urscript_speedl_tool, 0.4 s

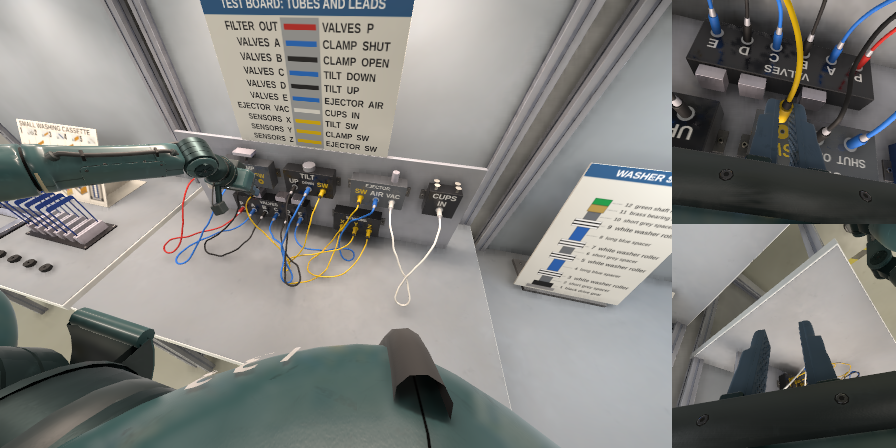R 482 306 29, -28 92 27, -69 1 -73, 28. L -240 389 521, 16 81 57, -97 0 26, 11. Base. Head 15 45. Camera 588, 0 71 71, 100 0 0

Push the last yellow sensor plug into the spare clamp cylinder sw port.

speedl(in_tool([0.000, 0.000, 0.000, 0.00, 0.00, 0.00]), a=5) # right
rq_move(189) # right
speedl(in_tool([-0.031, 0.016, 0.022, -0.01, -0.03, 0.00]), a=5) # left
rq_move(255) # left
set_base([0.000, 0.000, 0.000])
set_head([0.00, 0.00])
